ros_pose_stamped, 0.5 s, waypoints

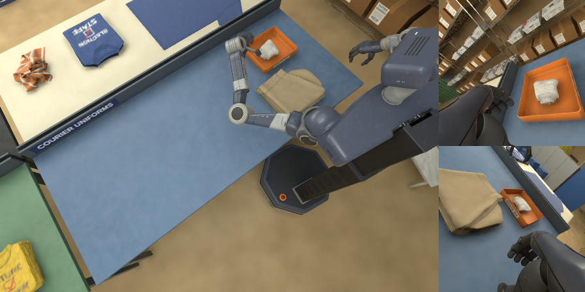R 333 -346 973, 0 0 -100, 79 61 0, 44, tips 15 17 124, 21 76 125, 4 76 125, -13 77 122, -28 79 109. L 659 135 1004, 16 -17 -97, -59 77 -23, 72, tips 15 -3 124, 21 -91 125, 4 -90 125, -13 -91 122, -27 -92 108. Base. Camera -69 673 2016, 30 -15 -94, -47 -88 -1
right_pose: {position: {x: 0.3325, y: -0.3455, z: 0.9733}, orientation: {x: -0.443, y: -0.896, z: -0.001, w: 0.002}}
right_gripper: {position: 0.0438}
right_thumb: {thumb_x: 0.0152, thumb_y: 0.0173, thumb_z: 0.1245}
right_index: {index_x: 0.0212, index_y: 0.0759, index_z: 0.1253}
right_middle: {middle_x: 0.0041, middle_y: 0.0763, middle_z: 0.1254}
right_ring: {ring_x: -0.0125, ring_y: 0.0769, ring_z: 0.1221}
right_little: {little_x: -0.0277, little_y: 0.0786, little_z: 0.1089}
left_pose: {position: {x: 0.6591, y: 0.1348, z: 1.0036}, orientation: {x: -0.321, y: 0.940, z: -0.109, w: 0.045}}
left_gripper: {position: 0.0722}
left_thumb: {thumb_x: 0.0149, thumb_y: -0.0033, thumb_z: 0.1244}
left_index: {index_x: 0.0212, index_y: -0.0906, index_z: 0.1253}
left_middle: {middle_x: 0.0036, middle_y: -0.0903, middle_z: 0.1249}
left_ring: {ring_x: -0.0128, ring_y: -0.0912, ring_z: 0.1216}
left_little: {little_x: -0.0272, little_y: -0.0921, little_z: 0.1082}
base: {forward: 0.0000, left: 0.0000, turn_left: 0.000}

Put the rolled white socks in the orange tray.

right_pose: {position: {x: 0.3326, y: -0.3454, z: 0.9732}, orientation: {x: -0.443, y: -0.897, z: -0.001, w: 0.002}}
right_gripper: {position: 0.0440}
right_thumb: {thumb_x: 0.0153, thumb_y: 0.0171, thumb_z: 0.1245}
right_middle: {middle_x: 0.0041, middle_y: 0.0762, middle_z: 0.1254}
right_ring: {ring_x: -0.0125, ring_y: 0.0771, ring_z: 0.1221}
right_little: {little_x: -0.0276, little_y: 0.0785, little_z: 0.1089}
left_pose: {position: {x: 0.6778, y: 0.2074, z: 0.9923}, orientation: {x: -0.215, y: 0.966, z: -0.141, w: 0.041}}
left_gripper: {position: 0.0793}
left_thumb: {thumb_x: 0.0148, thumb_y: 0.0003, thumb_z: 0.1244}
left_index: {index_x: 0.0212, index_y: -0.0942, index_z: 0.1253}
left_middle: {middle_x: 0.0036, middle_y: -0.0939, middle_z: 0.1248}
left_ring: {ring_x: -0.0128, ring_y: -0.0948, ring_z: 0.1216}
left_little: {little_x: -0.0281, little_y: -0.0958, little_z: 0.1062}
base: {forward: 0.0000, left: -0.0001, turn_left: 0.000}
